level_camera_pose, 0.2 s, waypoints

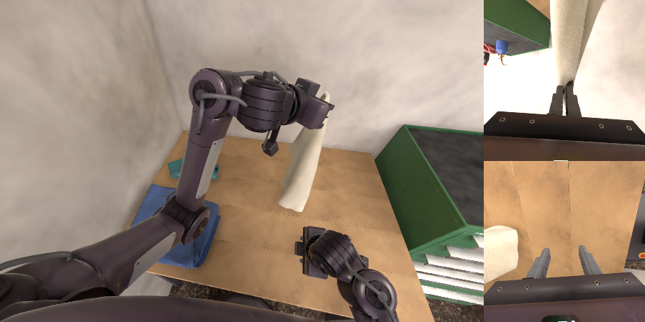R 185 591 165, 4 95 29, -14 30 -94, 50. L 176 235 375, 71 38 60, -65 0 76, 5. Base. Head 9 49. Camera 1475, 0 75 66, 100 0 0
R546648291504595529486530406050 L544559344571538560435500576005 B500500500 E500500

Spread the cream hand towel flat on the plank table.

R546648291505595529486530406050 L544559344571538560435500576000
